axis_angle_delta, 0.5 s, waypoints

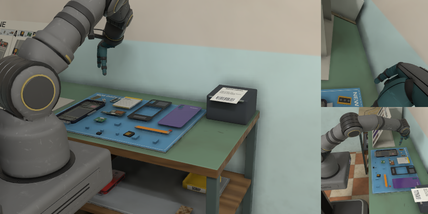R 578 207 934, -10 14 -99, 69 72 3, 53, tips 13 -7 104, 13 81 105, 5 37 63. Base. Camera -429 -538 1278, 82 44 -36, 46 -89 -3

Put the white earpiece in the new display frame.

position: -0.3 -0.2 -4.8; rotation: -0.38 -0.70 0.60 5.6; gripper: 3.1; thumb: 0.0 1.4 -1.0; index: 0.1 -2.1 -1.4; middle: 0.0 0.0 0.0
base: 0.0 0.0 0.0
